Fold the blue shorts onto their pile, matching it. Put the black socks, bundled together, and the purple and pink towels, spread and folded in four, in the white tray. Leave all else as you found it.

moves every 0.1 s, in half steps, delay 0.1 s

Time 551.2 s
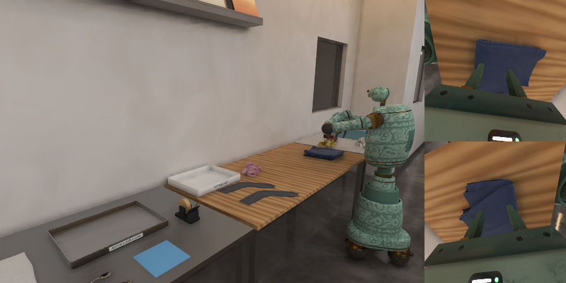C512 R803625876487599512569517430050e866592910 L765626837488599512431483570049e729587775

hold
hold
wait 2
R483500505 L487500508503498497500
R462500512497500503497e479520486 L472502520506498496500e503524491
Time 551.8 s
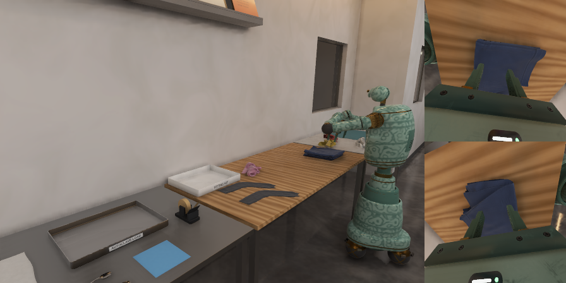C512 R803625876487598512569517430050e864592910 L765626838489599512431483570049e729587774

R439504517494502504500e471532479 L458506530506498494500e506534489
R428510519493504508500e463536472 L451508538509498493497
R425512520493502508500e464538468 L447512541511498493500
R429514520493502508500e465538467 L448514539513498494500
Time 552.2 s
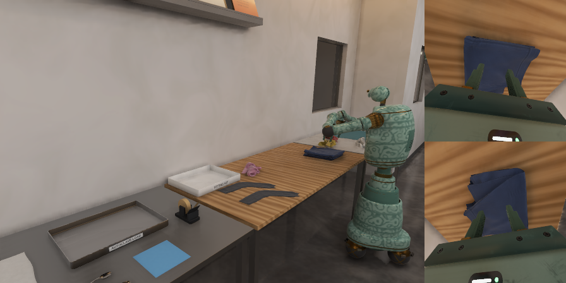C512 R789627880484598507568516428047e857600904 L755627845494598517428483568046e731595772

R433518521494504511500 L453518537513498492500
R438522520494502511500 L456522535512496491500
R443526518493502508500 L458524534511496493500
R447528517493504508497 L461526533513498494500
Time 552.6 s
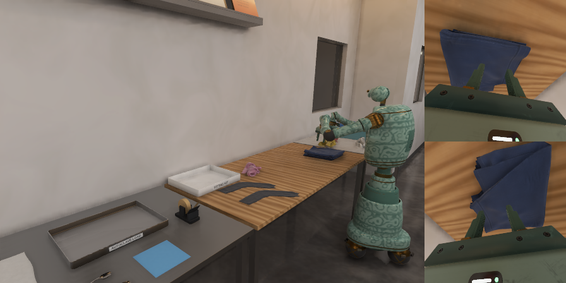C512 R774631884479598502566516426047e850606897 L744632853500597525426483565046e733602772

R452528517494504511500 L463528532513498492500
R458530517494502511500 L466528530512496491497
R464532519495502509500 L468530529511496493500
R468536518495502509500 L471534528510498495500
